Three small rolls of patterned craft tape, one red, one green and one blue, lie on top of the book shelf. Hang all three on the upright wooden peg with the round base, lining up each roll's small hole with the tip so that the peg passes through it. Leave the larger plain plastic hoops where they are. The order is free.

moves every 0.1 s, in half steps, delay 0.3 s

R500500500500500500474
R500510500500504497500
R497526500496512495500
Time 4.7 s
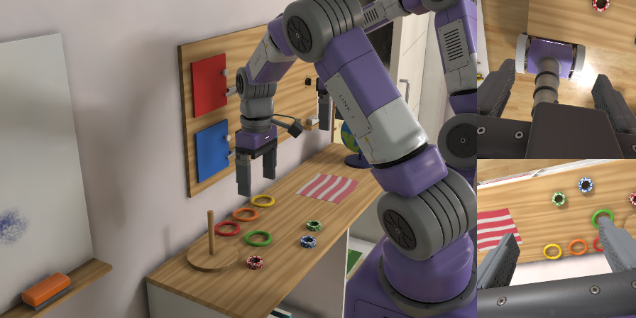C522 R563615586500600500445500417094e614528539 L510626512500600500555500583094e533530452

R493552503491522489500
R490578503487534484500
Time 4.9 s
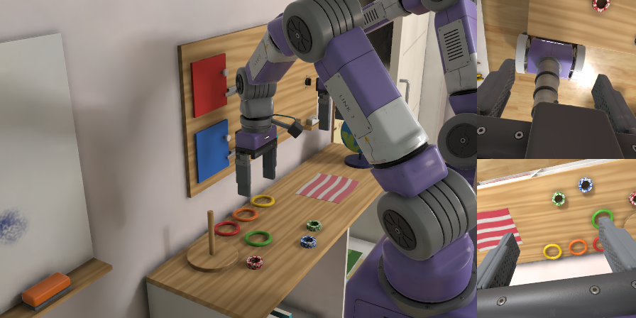C522 R563615586500600500444500417094e613528539 L510626512500600500555500583094e533530452

R486596502483542483500
R486600502480544483500
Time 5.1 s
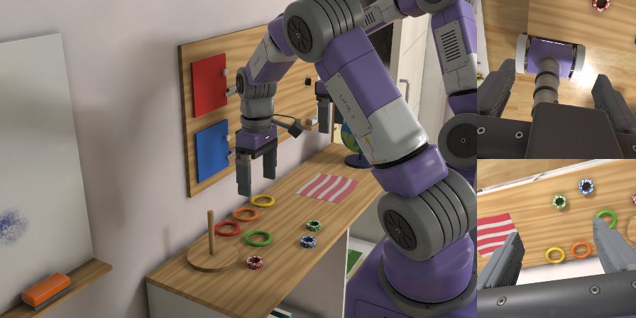C522 R563619586503600498440500420074e612529540 L510625512500600500555500583094e533530452

R488600504480544483500
R489602505479546485500
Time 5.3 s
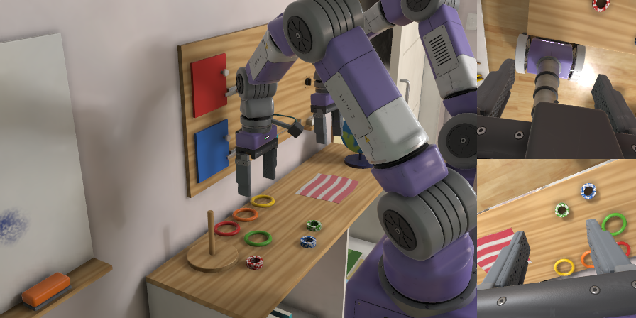C522 R561629586509599491429500430068e606533545 L510626513500600500555500583094e533530452

R489602505476546488500
R488600506474544492500
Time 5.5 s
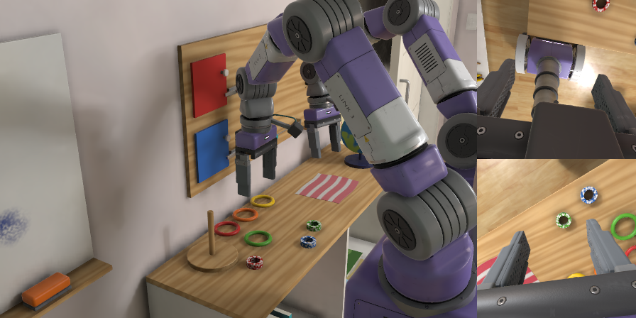C522 R560640587513597481418500443068e598540551 L510626513500600500555500583094e533530452

R487600505475544494500
R487600505476544495500
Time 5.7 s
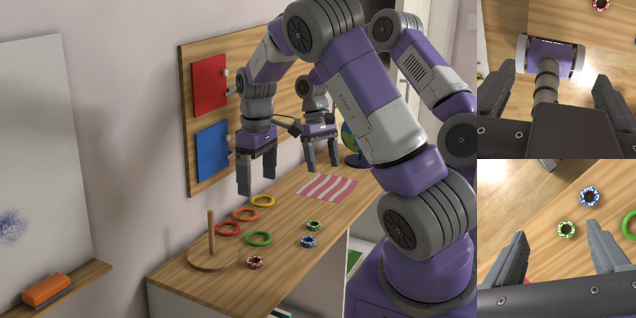C522 R559651587514594470409500459068e592550557 L510626512500600500555500583094e533530452

R487592508478540497500
R487580508478536499500
